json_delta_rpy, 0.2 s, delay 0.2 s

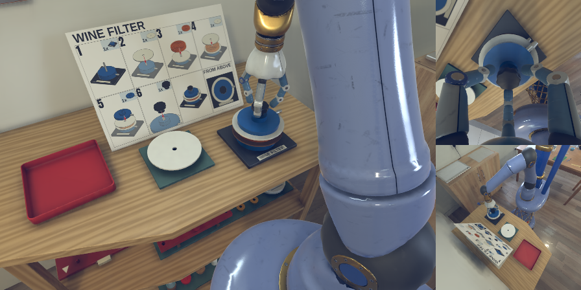R 420 -215 121, 0 0 -100, -100 -7 0, 50, tips 0 -33 146, 28 17 146, -28 16 147. Base. Camera 64 228 526, 54 -46 -70, -65 -76 0

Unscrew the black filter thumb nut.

{"arm": {"rotation": {"roll": 0.4, "pitch": 0.2, "yaw": -18.0}, "grip": 0.24, "thumb": {"thumb_x": 0.0, "thumb_y": 8.6, "thumb_z": 0.0}, "index": {"index_x": -8.1, "index_y": -4.6, "index_z": 0.0}, "middle": {"middle_x": 7.6, "middle_y": -4.5, "middle_z": -0.1}}}
